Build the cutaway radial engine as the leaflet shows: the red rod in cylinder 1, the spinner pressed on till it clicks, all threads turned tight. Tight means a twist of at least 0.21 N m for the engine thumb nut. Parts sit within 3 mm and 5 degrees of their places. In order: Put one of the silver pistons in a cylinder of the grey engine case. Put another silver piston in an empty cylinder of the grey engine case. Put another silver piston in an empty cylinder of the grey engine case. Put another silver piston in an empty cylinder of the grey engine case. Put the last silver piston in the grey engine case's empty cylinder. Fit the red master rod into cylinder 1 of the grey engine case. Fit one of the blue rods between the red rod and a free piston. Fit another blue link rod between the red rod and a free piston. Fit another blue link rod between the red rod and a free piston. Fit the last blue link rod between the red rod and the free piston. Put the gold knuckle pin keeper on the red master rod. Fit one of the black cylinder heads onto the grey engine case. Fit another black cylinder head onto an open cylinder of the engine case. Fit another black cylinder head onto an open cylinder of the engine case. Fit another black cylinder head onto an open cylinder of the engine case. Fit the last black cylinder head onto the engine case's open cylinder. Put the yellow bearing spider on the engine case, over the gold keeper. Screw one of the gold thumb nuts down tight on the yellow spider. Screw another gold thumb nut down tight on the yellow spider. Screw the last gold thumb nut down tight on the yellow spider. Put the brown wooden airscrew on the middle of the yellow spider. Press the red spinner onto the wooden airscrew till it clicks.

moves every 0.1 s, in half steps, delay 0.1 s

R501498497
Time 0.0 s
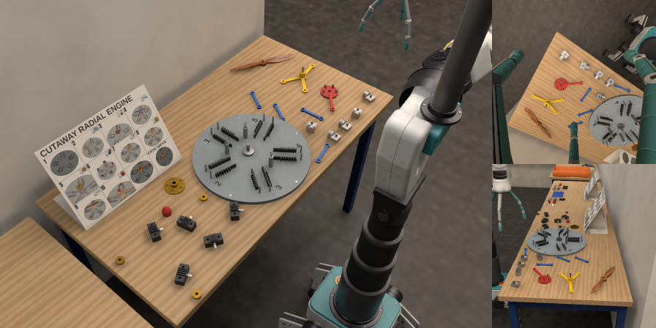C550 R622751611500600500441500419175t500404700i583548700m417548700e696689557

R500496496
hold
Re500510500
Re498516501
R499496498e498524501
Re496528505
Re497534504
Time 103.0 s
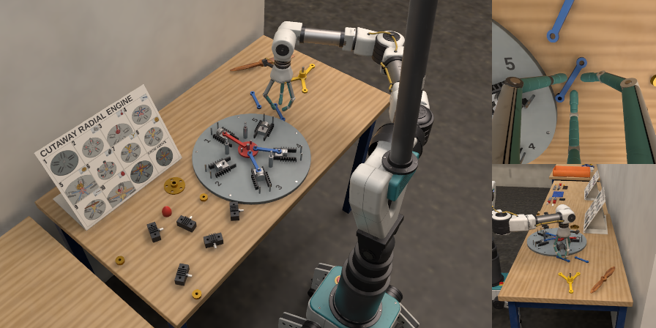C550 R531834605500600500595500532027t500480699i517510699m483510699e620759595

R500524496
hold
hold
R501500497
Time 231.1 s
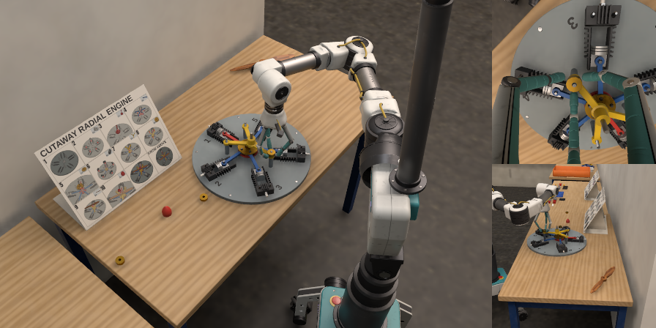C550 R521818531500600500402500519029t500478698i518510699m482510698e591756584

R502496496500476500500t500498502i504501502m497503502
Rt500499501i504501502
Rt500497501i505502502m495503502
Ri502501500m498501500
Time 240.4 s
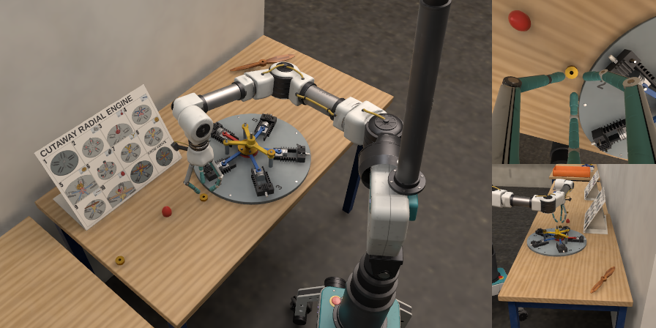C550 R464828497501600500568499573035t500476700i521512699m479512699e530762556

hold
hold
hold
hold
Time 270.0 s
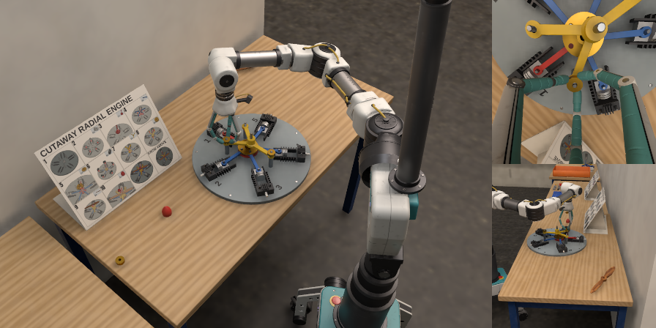C550 R482819546500600500474500403022t500483698i518503699m489514698e564758578

Rt500499500i500502500m498501500
Rt500499500i500503500m498501500
Rt500495500i504506500m494502500
Rt500491500i505509500m492500500
R502498498t500492501m493499501
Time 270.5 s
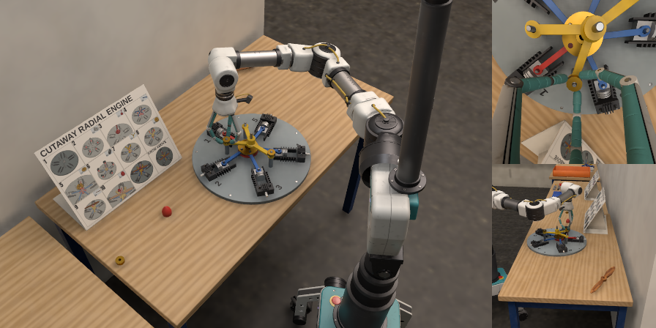C550 R482818546500600500474500404031t500479698i522507699m484516698e564758578

Rt500496501i501504500m495499501
Ri500501501m497499501
hold
Ri499501500
hold
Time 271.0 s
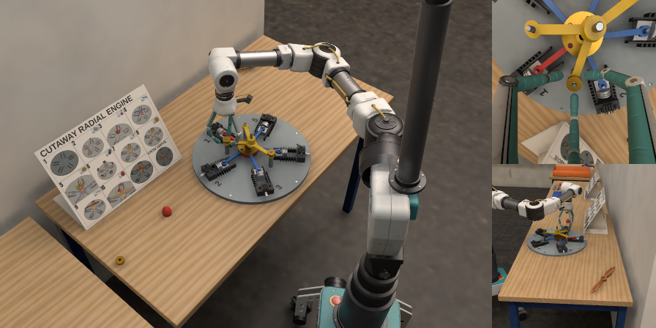C550 R482819546500600500474500404041t500473699i523514699m477514700e564758578

hold
R502482498
R502468498
R502454498
R502454496
R502466496
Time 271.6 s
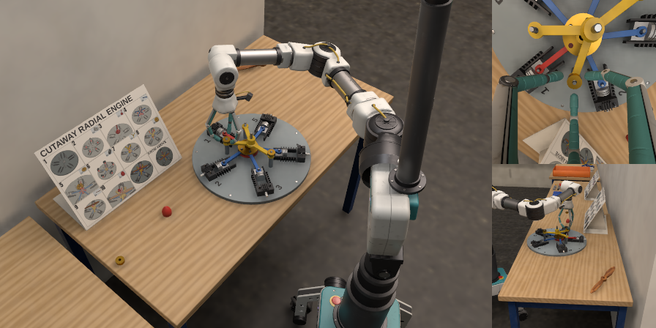C550 R482815546500600500474500404041t500473699i523514699m477514700e564757578

hold
R502490498
hold
hold
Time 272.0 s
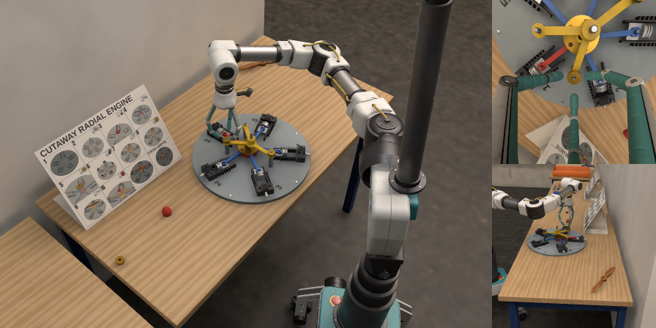C550 R482811546500600500474500404041t500473699i523514699m477514700e564756578

hold
B504500500
B516502501
B532505501
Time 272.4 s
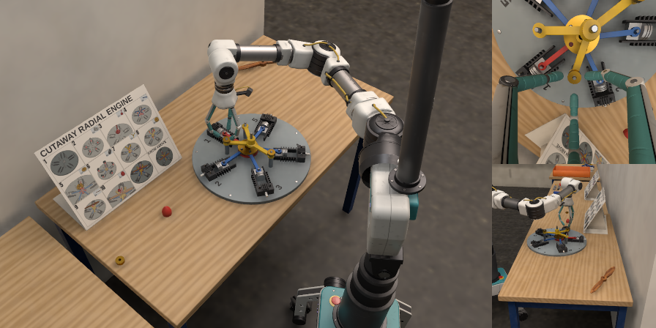C550 R480810546499600500474500404041t500473699i523514699m477514700e561756578

B545508501
B553509501
B553509501
B547507501
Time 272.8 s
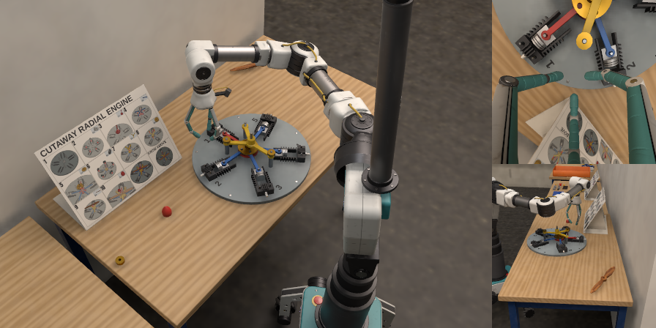C550 R459811546500600500474500403041t500473699i523514699m477514700e540756578

B534505501
R506496500500500500500 B517502501
hold
hold
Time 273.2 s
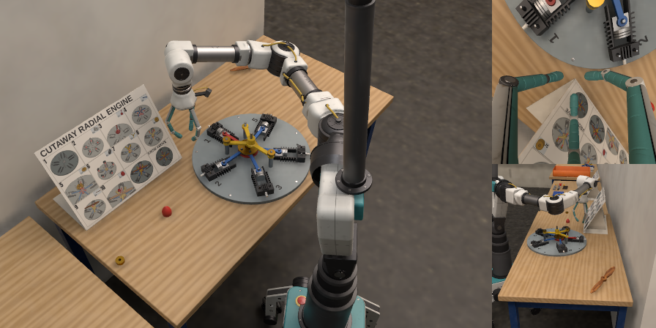C550 R449811546500600500474500403041t500473699i523514699m477514700e531756578

hold
hold
hold
hold
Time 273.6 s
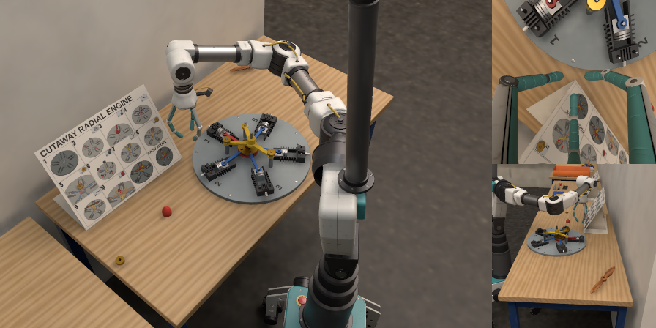C550 R450811546500600500474500403041t500473699i523514699m477514700e531756578

hold
hold
R500486492t500503500i498498500m502498500
R495474480500498500500t500508498i489493497m511493497
R480470449500492500500t500501500i499499500m502499500
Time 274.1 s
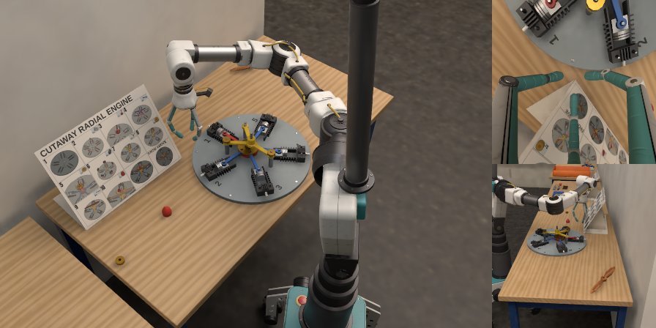C550 R450810546500600500474500403038t500475699i522513699m478513699e530756577

R465474415500482500500t500507499i492495498m509495498
R450482381500462500500t500498502i504503502m496503502
R442486362500444500500t500498501m496502501
R440490352500428500500
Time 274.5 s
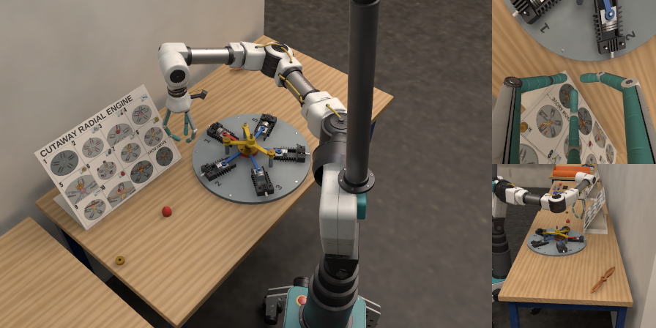C550 R444807533500600500486500401028t500478699i517510699m483510699e518755572

R440492350500420500500
R440496350500416500500i501500500
R439496348500416502500
R437498348500416502500e405490407
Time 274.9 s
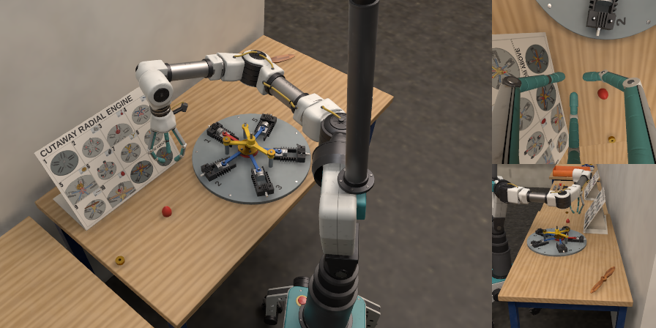C550 R434806509501600500529500404035t500476699i520512700m479512700e500755559

R437498348500416502500
R438498350500416502500
R440498350500416502500
R440504350500416502500
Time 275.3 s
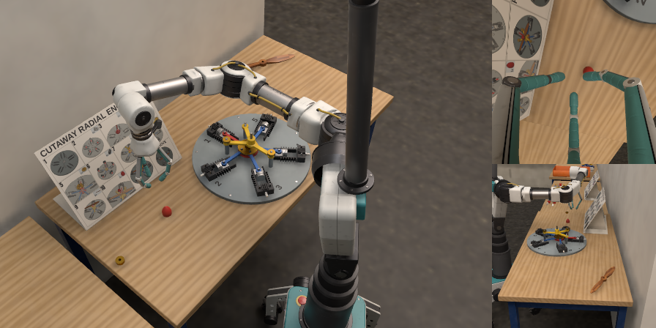C550 R425806488501600500565500424035t500476699i521512700m479512700e489753546

R440508350500414502500
R440518352500414502500
R442528354500416502500
R444544362500418502500
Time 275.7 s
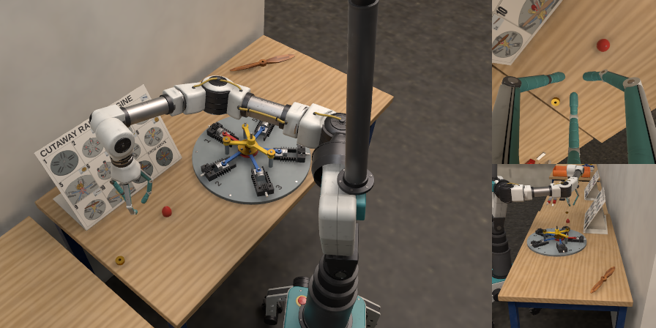C550 R413808462501600500595499467035t500476699i521512700m479512700e475751519

R448560371500422502500
R457580393500432502500
R467594415500446502500
R480594445500464502500
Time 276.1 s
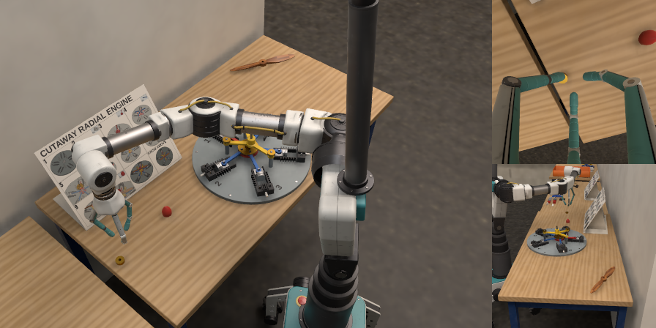C550 R405818442501600500600499508035t500476699i521512700m479512700e470755500

R489580468500480502500
R498552486
hold
R502508498
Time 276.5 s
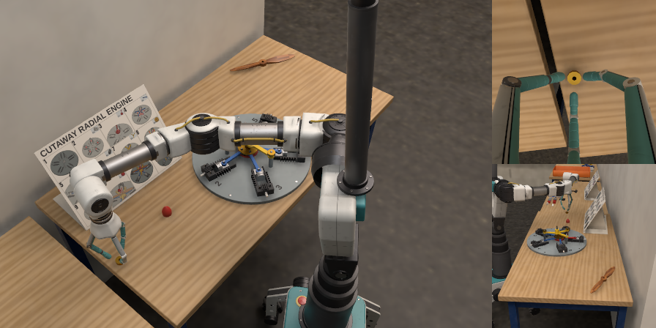C550 R403831436500600501598500521035t500476699i521512700m479512700e470760495

hold
hold
hold
R504514498
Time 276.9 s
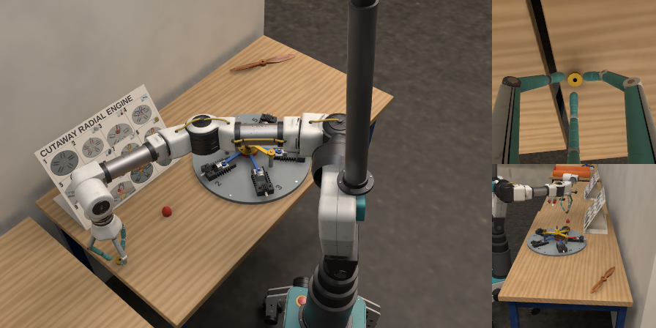C550 R403831437500600500598500521035t500476699i521512700m479512700e470761496

R506528498
R506534500
R504526500
hold
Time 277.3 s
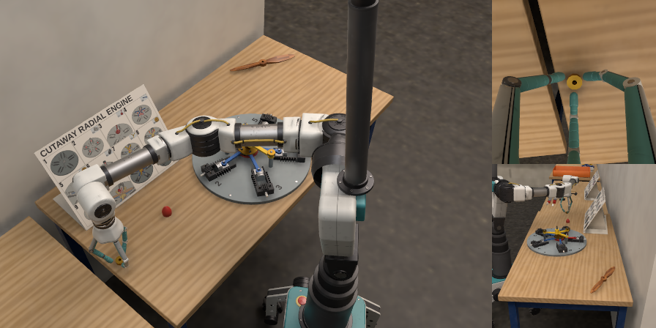C550 R403836437500600500598500520035t500476699i521512700m479512700e470762496

hold
hold
Rt500503500i498499500m503499500
Rt500505500i496497500m505498500
Rt500505500
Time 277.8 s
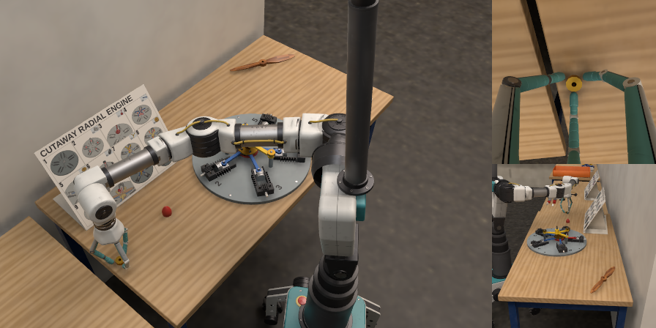C550 R403837437500600500598500520032t500478699i520511699m480511700e470763496

Rt500505500i496498500m504497500
Rt500502499i498499499m502498499
Rt500507498i491495497m509494497
Rt500511496i486492494m515492494
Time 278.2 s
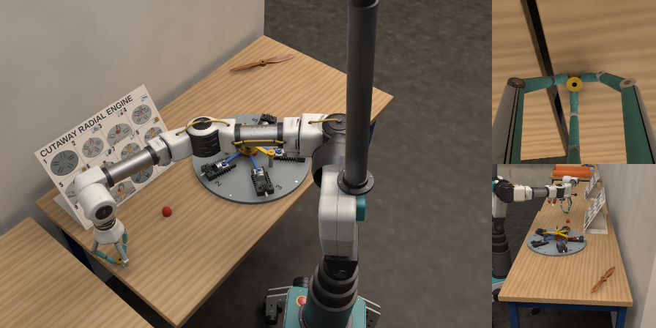C550 R403837437500600500598500520024t500482699i516509699m484509699e470763496

Ri486492495m515492495
Ri486492495
Rt500510497m514492495
hold
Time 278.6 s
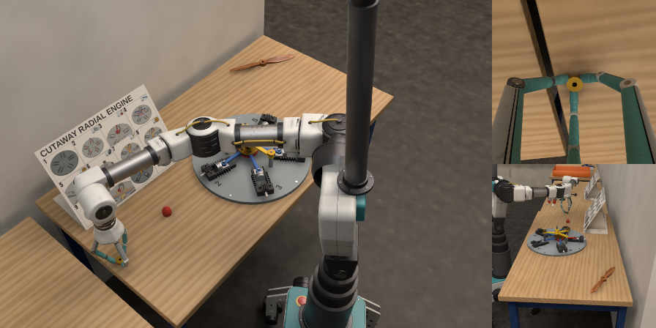C550 R403837437500600500598500520021t500483698i515509699m485509699e470763496

Rm514493495
hold
Ri485491495m515493495
Ri485490494m516492494
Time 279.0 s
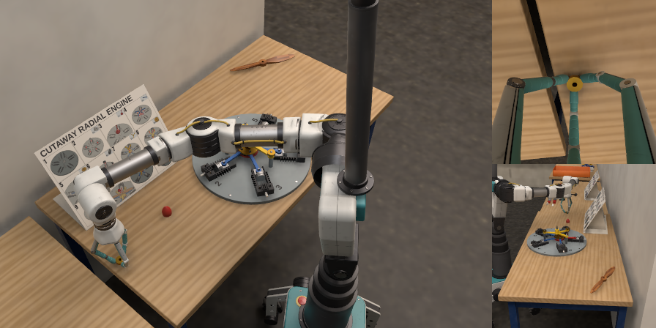C550 R403837437500600500598500520021t500483698i515509699m485509699e470763496

R502492498t500511497
R502480498
R504456500500498500500
R508428506500494500500
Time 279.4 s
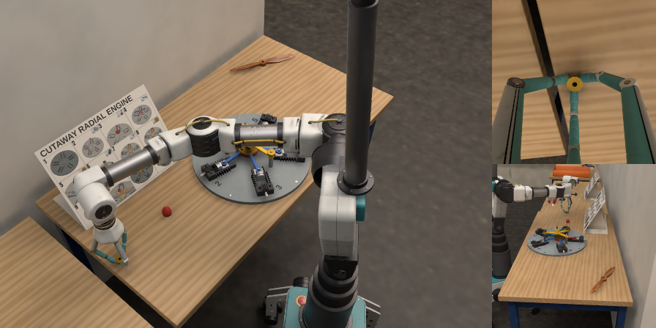C550 R403836437500600500598500521021t500483699i516508699m486509699e470763496

R517406518500488500500
R527394533500478500500
R542398553500466500500
R556406574500452500500t500512496i483490494m516492494
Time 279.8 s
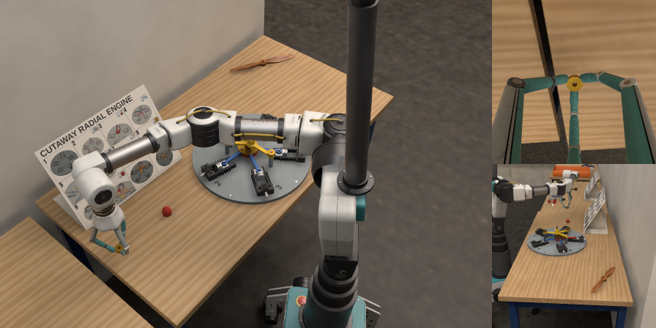C550 R406820441500600500595500530021t500483699i516508699m486509699e471755503

R571420594500440500500t500513496i481489493m519491493
R583436610500430498500t500514495i480489492m520490492
R592450617500424498500
R596466623502422498500i479489492
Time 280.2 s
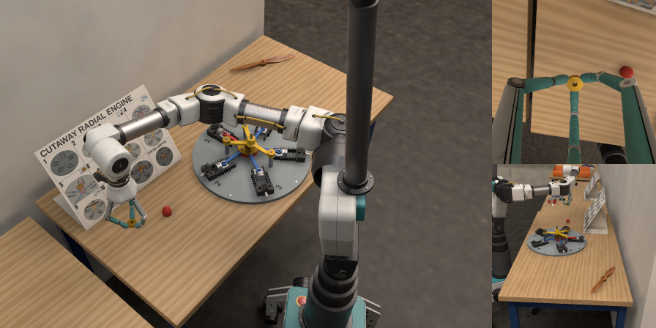C550 R416809455499600500582501558021t500484698i516509699m486509699e474752518

R596478625502422498500
R598486625502422498500
R598492625502422498500
R598496627502422498500
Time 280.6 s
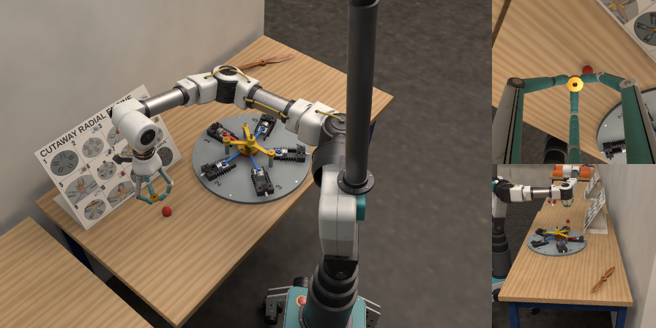C550 R433806478499600500545501589021t500484698i516509699m486509699e489752545

R598498627502422498500
R598498627500422498500
R596498625500420498500
R596498625502420498500
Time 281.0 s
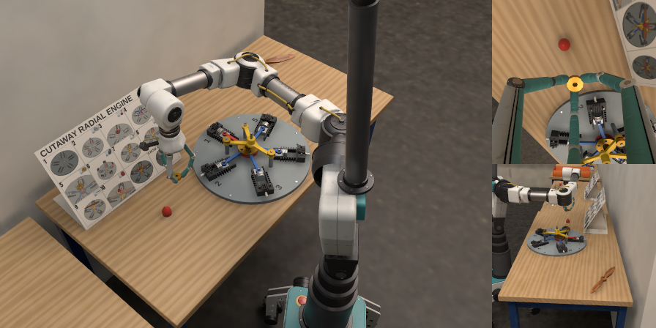C550 R448806499499600500504501600021t500484698i516509699m486509699e506754564

R596496625502420498500
R596496625502422498500
R598496627502422498500
R598498627502422498500
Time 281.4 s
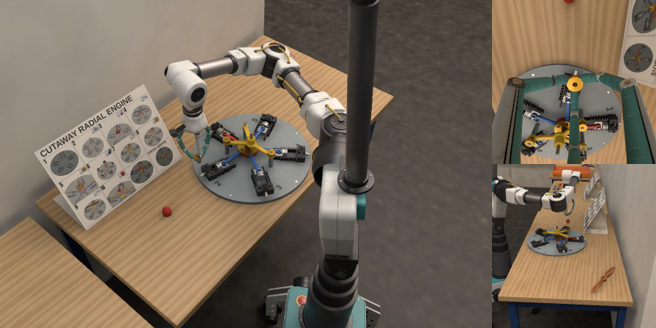C550 R464806519500600500461500592021t500484698i516509699m486509699e528755577

R598498625502420498500
R598500625500420498500
R596502625500422500500
R596504627500426500500
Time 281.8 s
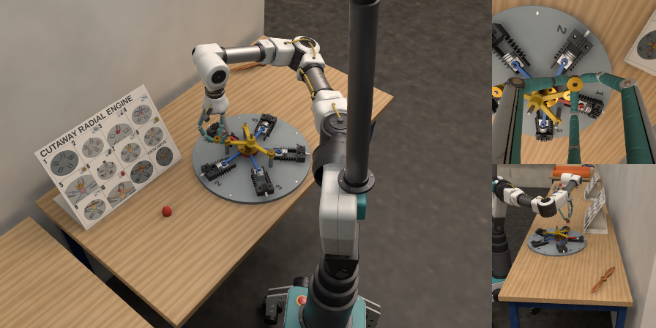C550 R479806540500600499426500567021t500484698i516509699m486509699e553755583

R596508625502434500500
R592514621502448500500t500512496i479488491m520491492
R581520604502464500500
R562530578502478498500
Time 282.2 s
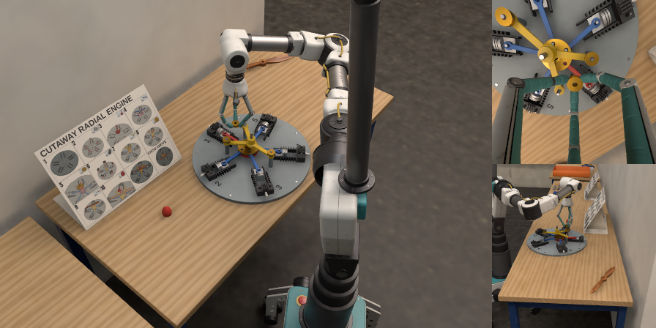C550 R494809560500600499409500541021t500484698i516509699m486509699e578753583

R539528547
R519520523
hold
hold
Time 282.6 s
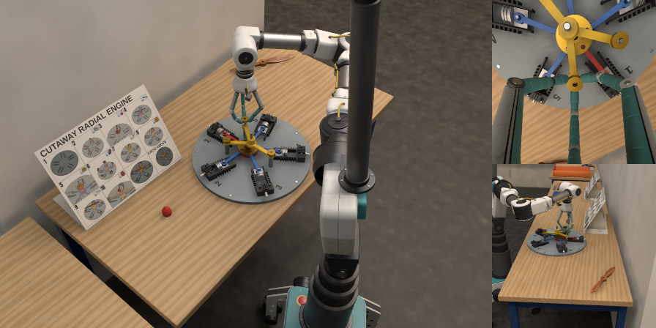C550 R498813566500600500407500536021t500484698i516509699m486509699e585752582

hold
R502496496
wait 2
R500496496
R500496496
hold
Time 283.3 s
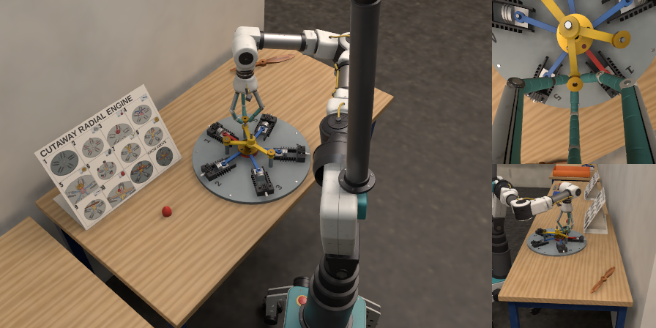C550 R498812566501600500407500536021t500484698i516509699m486509699e585752582

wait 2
R504498496500500504500
R506498498498500506500e518502495
R506500498e520502495
R504502498e514504498
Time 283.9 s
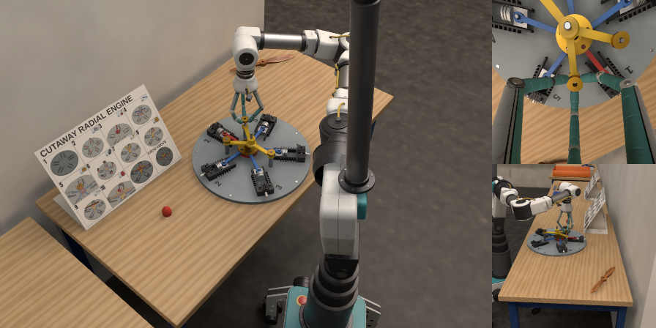C550 R499813566499600500407499536021t500484698i516509699m486509699e587752582

R502510498e506502498
R502514498e504500498
Re506504500
hold
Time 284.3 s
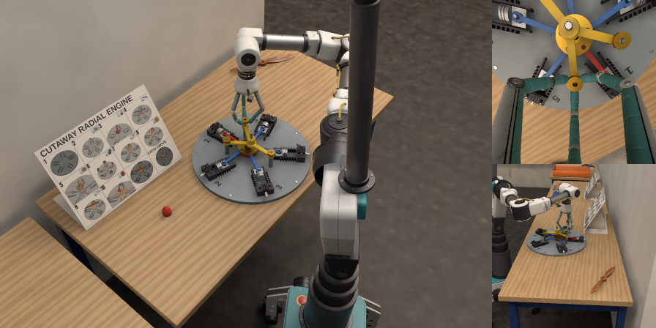C550 R499814566498600499407499536021t500484698i516509699m486509699e587752582

hold
hold
hold
hold
